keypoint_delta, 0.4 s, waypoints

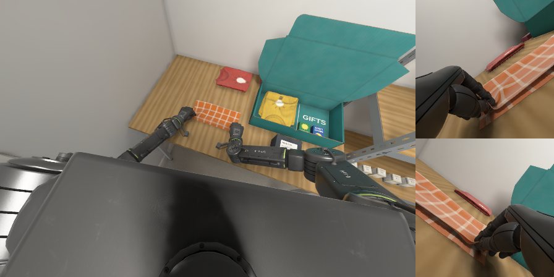R 131 671 363, 0 84 55, 22 -53 82, 0, tips 13 37 105, 19 42 105, 5 40 107, -11 38 102, -23 40 92. L -80 671 445, 35 84 42, -36 54 -76, 0, tips 10 -41 103, 19 -41 105, 1 -44 108, -11 -39 102, -23 -40 92. Base. Camera 1489, 0 91 41, 100 0 0

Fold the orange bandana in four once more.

R500496497t501497499i499504500m499505498r500506500l501505500 L498496497497504494503495506t503513502i499492500m503496497r500492500l500491500 B500500500
